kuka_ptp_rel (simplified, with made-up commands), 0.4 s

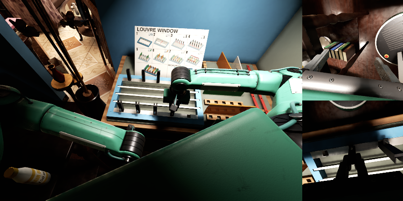R joints 42 61 -65 127 62 -88 -90, 412 -277 110, -1 0 -100, 49 87 0, 17. L joints 77 4 -120 123 -111 100 -97, 298 65 90, 16 46 -87, -66 -61 -44, 110. Torso joints 793. Base. Head -24 56. Camera 120 -31 712, 52 -23 -83, -40 -92 0

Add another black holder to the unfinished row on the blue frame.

R: PTP_REL {A1 -0.26, A2 -0.18, A3 -0.16, A4 -0.33, A5 -0.16, A6 0.33, A7 -0.11}
R: GRIP(29.3)
